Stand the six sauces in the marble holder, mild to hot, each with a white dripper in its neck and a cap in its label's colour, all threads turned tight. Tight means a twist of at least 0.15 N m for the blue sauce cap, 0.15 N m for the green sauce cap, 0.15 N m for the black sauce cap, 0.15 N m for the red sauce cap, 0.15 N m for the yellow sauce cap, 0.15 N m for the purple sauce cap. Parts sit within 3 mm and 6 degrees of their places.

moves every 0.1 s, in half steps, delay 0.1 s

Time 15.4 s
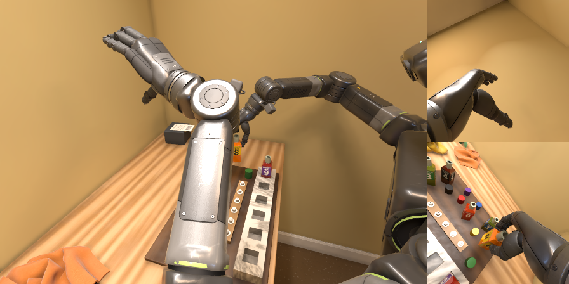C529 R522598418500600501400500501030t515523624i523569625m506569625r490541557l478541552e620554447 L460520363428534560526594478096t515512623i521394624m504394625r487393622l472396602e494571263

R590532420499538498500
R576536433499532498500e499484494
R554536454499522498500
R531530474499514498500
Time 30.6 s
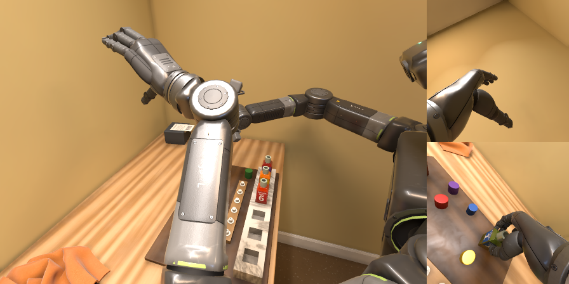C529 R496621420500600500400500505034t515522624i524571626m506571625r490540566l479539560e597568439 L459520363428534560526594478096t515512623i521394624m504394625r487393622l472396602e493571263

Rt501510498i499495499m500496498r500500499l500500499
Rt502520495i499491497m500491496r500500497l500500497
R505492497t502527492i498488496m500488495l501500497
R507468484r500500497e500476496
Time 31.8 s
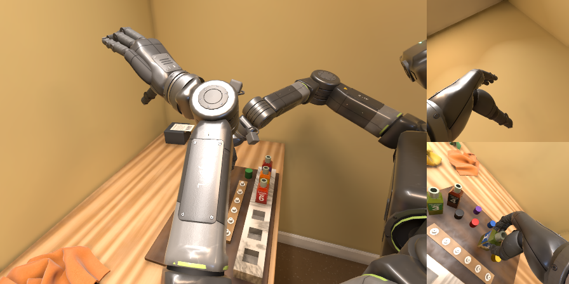C529 R506603386500600501401500516030t515524624i524569625m506569625r490541558l479540552e593549431 L459520363428534560526594478096t515512623i521394624m504394625r487393622l472396602e493571263

R538484370498514501500r500501499l500501499
R540494369500514500500
R536500371500512500500e440500417
R538512370499512498500e438514413
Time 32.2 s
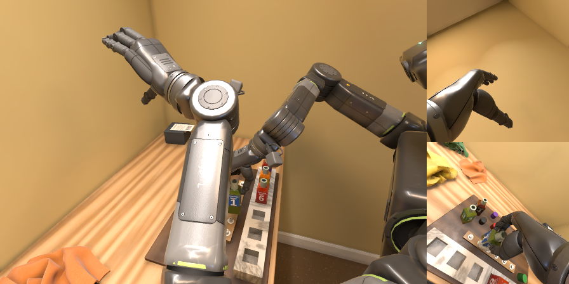C529 R513601359500600501403500525030t515524624i524569625m506569625r490542556l478541551e584542417 L459520363428534560526594478096t515512623i521394624m504394625r487393622l472396602e493571263

R535524383499512498500e446512411
R525534415500508500500e462508425
R517538450
R509524480
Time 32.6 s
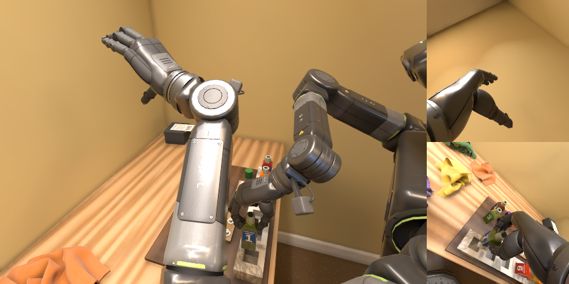C529 R519606335501600501405500533030t515524624i524569625m506569625r490542556l478541551e573544399 L459520363428534560526594478096t515512623i521394624m504394625r487393622l472396602e493571264

R506510494
hold
R503498498500502500500
hold
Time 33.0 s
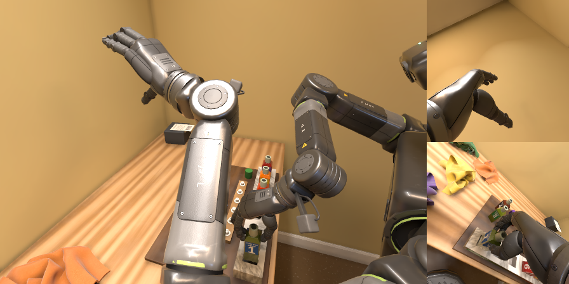C529 R520610332501600501406500533030t515524624i524569625m506569625r490542556l478541551e572546397 L459520363428534560526594478096t515512623i521394624m504394625r487393622l472396602e493571264

hold
hold
hold
R501496502498500504500
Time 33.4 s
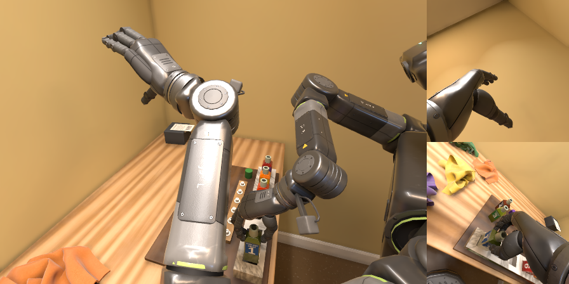C529 R520610332501600501406500534030t515524624i524569625m506569625r490542556l478541551e572546397 L459520363428534560526594478096t515512623i521394624m504394625r487393622l472396602e493571264

R501496502498502508500
R504504502
R503516501e489522502
R503526501e485546507
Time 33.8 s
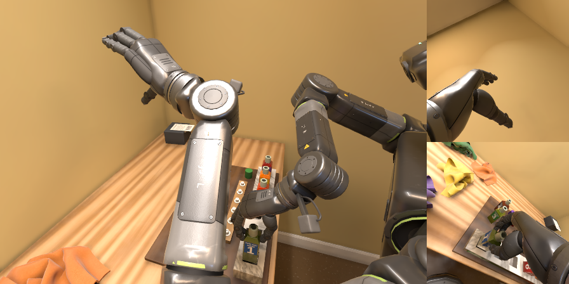C529 R520610332497600500406497535030t515524624i524569625m506569625r490542556l478541551e572546397 L459520363428534560526594478096t515512623i521394624m504394625r487393622l472396602e493571264

R503530501t503525493i498486496r499501499e483552503
R503524501e488542503
R503516501e490534499
R502506499
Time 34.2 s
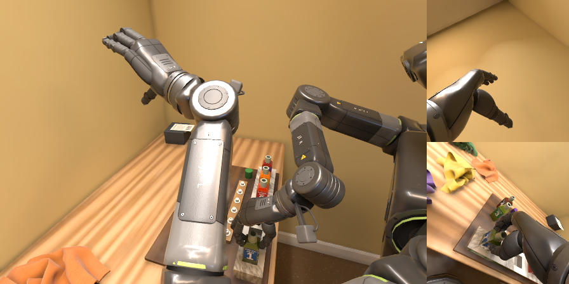C529 R520616333497600500406498535030t515524624i524569625m506569625r490543556l478542551e569555399 L459520363428534560527594478096t515512623i521394624m504394625r487393622l472396602e493571264

hold
hold
hold
hold
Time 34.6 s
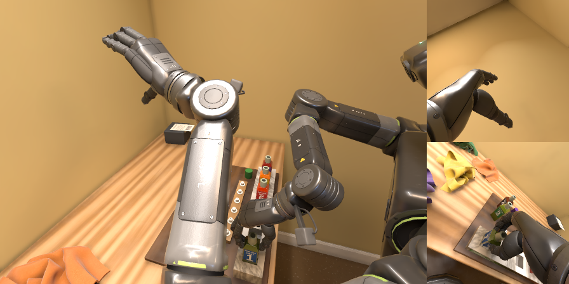C529 R520617332497600500406498535030t515524624i524569625m506569625r489543556l478542551e569557399 L460520363428534560526594478096t515512623i521394624m504394625r487393622l472396602e493571264

Rt502513497i499493498m500494498
Rt500499500i500499500m500499500
Ri500501500m500501500
Rt500499500i500502500m500502500
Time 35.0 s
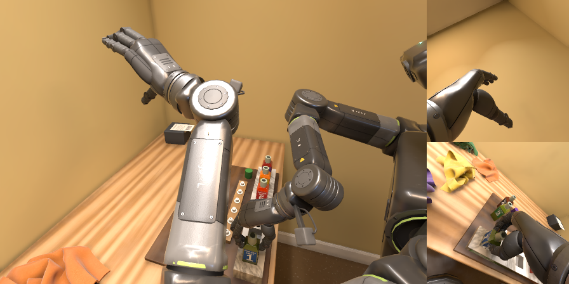C529 R520617332497600500406498535032t515523624i524569625m506570625r489543556l478542551e569557399 L459520363428534560526594478096t515512623i521394624m504394625r487393622l472396602e493571264

Rt500499500i500502500m500502500
R504498500t500498500i500503500m500503500
Rt500492500i500508500m500508500r500499504l500499503
Rt500494500i500507500m500507500
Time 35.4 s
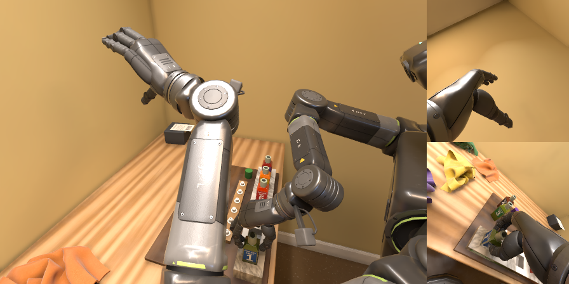C529 R520617332497600500406498534036t515521624i524572625m506572625r489543556l478542551e569557399 L459520363428534560526594478096t515512623i521394624m504394625r487393622l472396602e493571264

Rm500504500r500498507l501498506
Ri499501500
Rr500501503l500500503
R503494501r500500502l500500502
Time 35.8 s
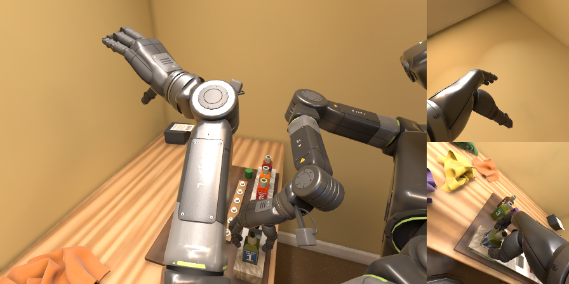C529 R520617332497600500406498534049t515515624i524579625m506579625r490541563l478539557e569557399 L459520363428534560526594478096t515512623i521394624m504394625r487393622l472396602e493571264

R503482501r500500502
R503464501r500499502
R497442502l501500501
R488420507500496500500e514460503
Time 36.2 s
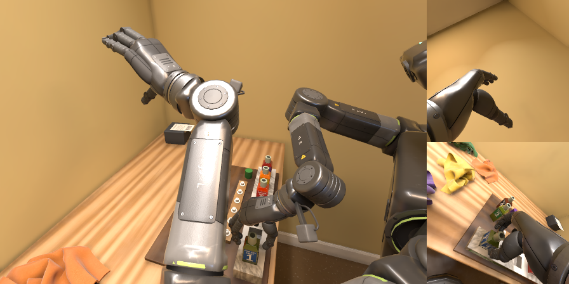C529 R520614332497600500406497534049t515515624i523579625m506579625r490541565l478539559e569556399 L459520363428534560526594478096t515512623i521394624m504394625r487393622l472396602e493571264

R462420518502488499500e519448505
R424442532501476497500e513470511
R393472544501468497500e502512515
R383500550499464498500e490540511
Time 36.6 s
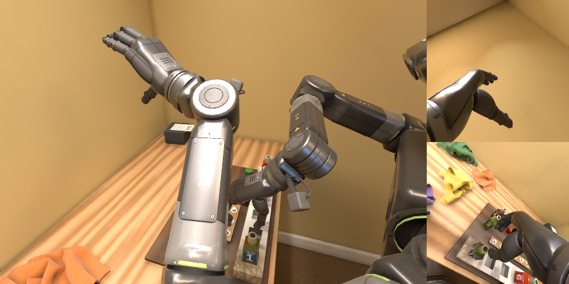C529 R511599336498600500403498526049t515515624i523579625m506579625r490540566l479539559e572547401 L460520363428534560526594478096t515512623i521394624m504394625r487393622l472396602e494570263

R381516551500462500500
R386526548500464500500
R402532543500468500500
R425532531500476500500
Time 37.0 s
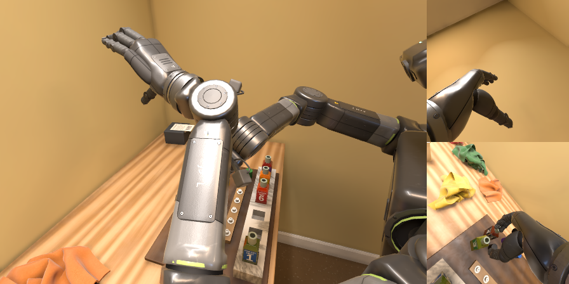C529 R486602346501600500400501500049t515515624i523579625m506579625r490540566l479539559e569557400 L459520363428534560526594478096t515512623i521394624m504394625r487393622l472396602e493571264

R458526519501486502500
hold
R500502500499498503500
R503498501
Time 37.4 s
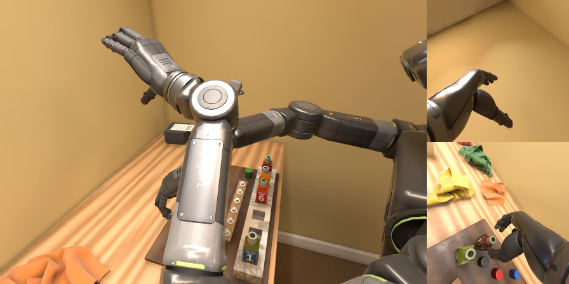C529 R475607351501600500401501488049t515515624i523579625m506579625r490540566l479539559e566564396 L459520363428534560527594478096t515512623i521394624m504394625r487393622l472396602e493571264

hold
R503502501
R503516501501498502500 L503498501
R504532502499496503500
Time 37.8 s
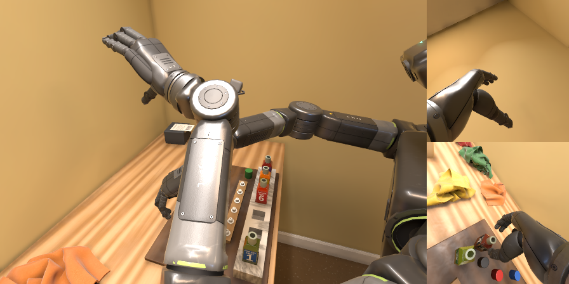C529 R475607351501600500401501488049t515515624i523579625m506579625r490540566l479539559e566565396 L459520363428534560526594478096t515512623i521394624m504394625r487393622l472396602e493571264

R504542502e500518507
R503544501e498520501
R503538501
R503532498t500503500i500497500m500497500
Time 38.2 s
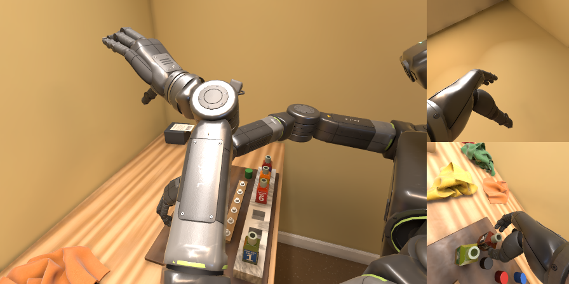C529 R475615351500600500401500486049t515515624i523579625m506579625r490540566l479539559e566568398 L459520363428534560526594478096t515512623i521394624m504394625r487393622l472396602e493571264

R503520501i500499500m500499500
R504510500t501511499i500495499m500495499r500500499l500500499
Rt500503500i500496500m500497500r500500501l500500501
R503498501t501508499i500495499m500495499r500500499l500500499
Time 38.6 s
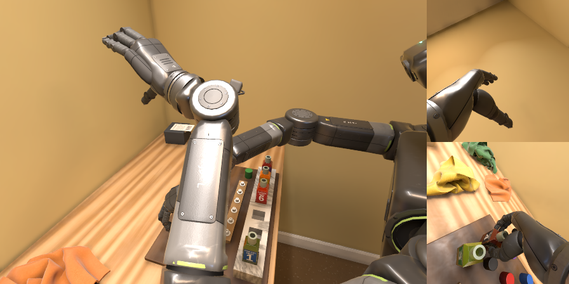C529 R475621351500600500401500486042t515519624i523576625m506577625r490540566l479539559e566571398 L459520363428534560526594478096t515512623i521394624m504394625r487393622l472396602e493571264

Rt501515497i499492499m500492498r500500497l500500497
Rt500498500i500501500m500500501r501500500l501500500
Rt499494501m500502501r500500502l500500502
Rt500506499i500498500m500498500r500500501l500500501
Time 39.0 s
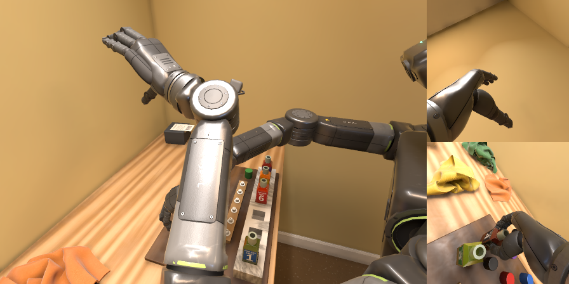C529 R475621351500600500401500486032t516525624i523572625m506572624r490540564l478539557e566571398 L459520363428534560526594478096t515512623i521394624m504394625r487393622l472396602e493571264

Rt501519496i500492499m500492498r500500497l500501498
Rt502527492i499488497m500488496r500500497
Rt502523493r500500497l501501497
R504480500t502523493i499487497m499487496r500500497
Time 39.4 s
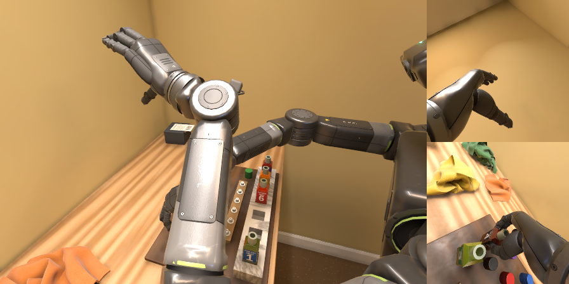C529 R475621351500600500401500486031t515526624i524572625m506572625r490540563l478540557e566571398 L459520363428534560526594478096t515512623i521394624m504394625r487393622l472396602e493571264

R504448500l501501498
R503412501r500500497l500500498
R505382501l500500498e502440485
R532386506500506500500m500489496r500501497l500500498e515432510
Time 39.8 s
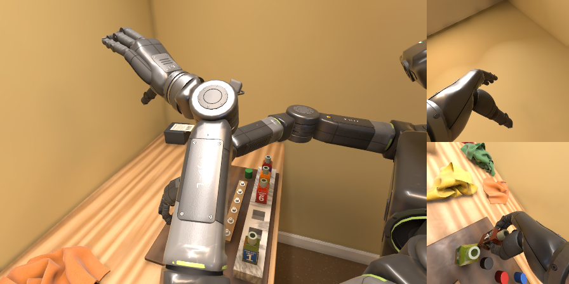C529 R475612351500600500401500486030t515525624i524571625m506571625r490540560l479541554e566567398 L459520363428534560526594478096t515512623i521394624m504394625r487393622l472396602e493571264

R573416517500516500500
R608454528500526500500r500501498l500501498
R626486534500530500500
R631510535499532498500e555472576
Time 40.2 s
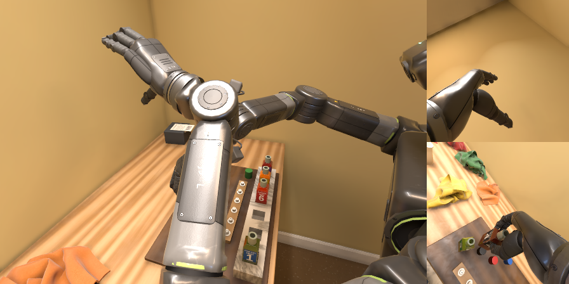C529 R488594354499600500400499496030t515525624i524571625m506571625r490541557l479541552e573554407 L459520363428534560526594478096t515512623i521394624m504394625r487393622l472396602e493571264

R632526533499532498500r499501499e553478564
R628536530501530497500e550484556
R625546529501528497500
R608550528501526497500
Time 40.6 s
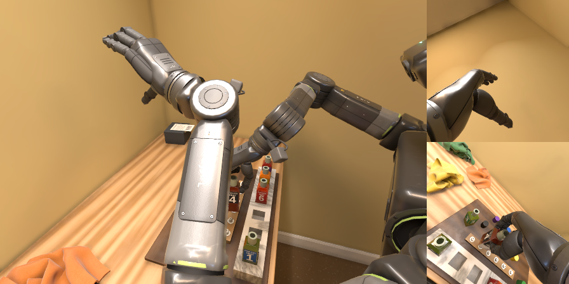C529 R514598361499600500402499519030t515525624i524571625m506571625r490542556l478542551e585549422 L459520363428534560526594478096t515512623i521394624m504394625r487393622l472396602e493571263

R575548520499518498500
R544538511499510498500
R522524505t503524492r500501500
R510508501
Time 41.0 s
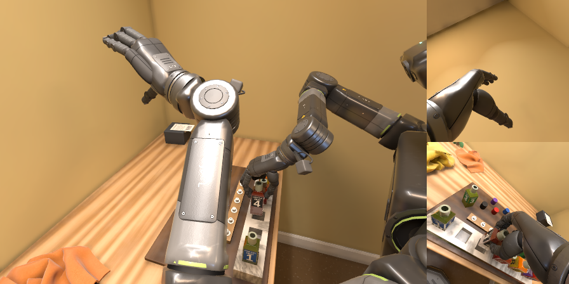C529 R531608365499600500405499532030t515525624i524571625m506571625r490542556l478542551e590551428 L460520363428534560526594478096t515512623i521394624m504394625r487393622l472396602e493571263

R505500501502502499500
R504498500
hold
hold
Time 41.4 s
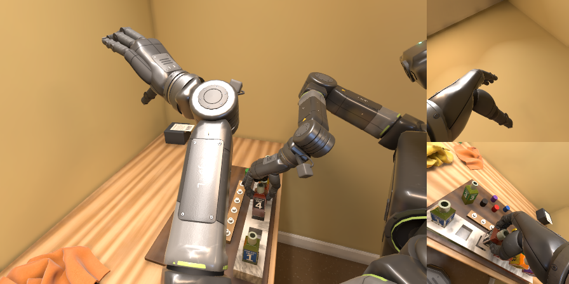C529 R532610365500600500406499533030t515526624i524571625m506571625r490543556l478542551e590552428 L459520363428534560526594478096t515512623i521394624m504394625r487393622l472396602e493571263

hold
R504504500499500503500
R507510500500502504500
R507516500
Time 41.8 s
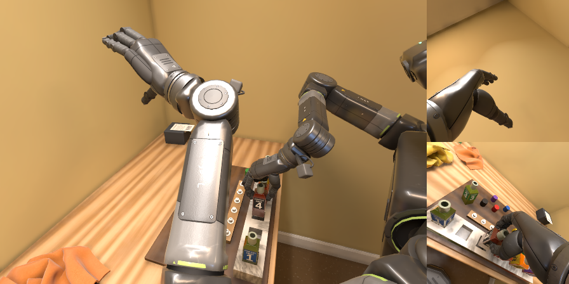C529 R532610365499600500406499533030t515526624i524571625m506571625r490543556l478542551e590552429 L459520363428534560526594478096t515512623i521394624m504394625r487393622l472396602e493571263

R504520500
R502526499e495508499
R503530501
R503524501
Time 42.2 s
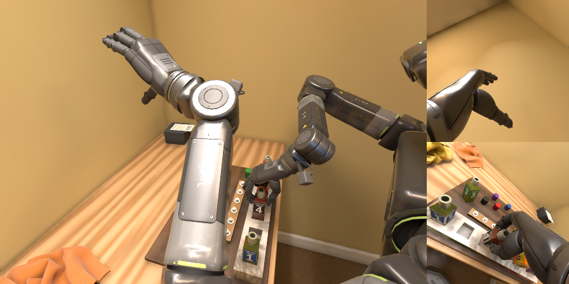C529 R532614365498600501406498534030t515526624i524571625m506571625r490543556l478542551e589554429 L459520363428534560526594478096t515512623i521394624m504394625r487393622l472396602e493571263

R504518500
hold
hold
R502500499t502518495i499491498m500491497
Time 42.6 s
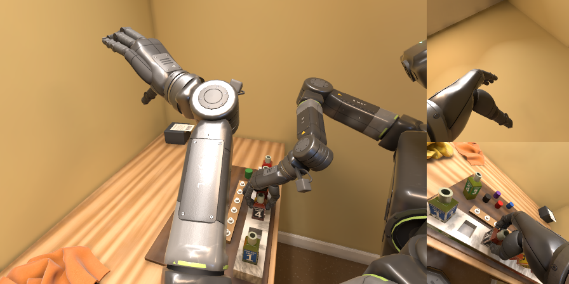C529 R532619365498600501406498534030t515526624i524571625m506571625r490543556l478542551e588556428 L459520363428534560526594478096t515512623i521394624m504394625r487393622l472396602e493571263

Rt501506499i500497500m500497500
Rt500499500i500501500m500501500
R503500501t500499500i500501500m500501500
Rt500499500i500502500m500502500
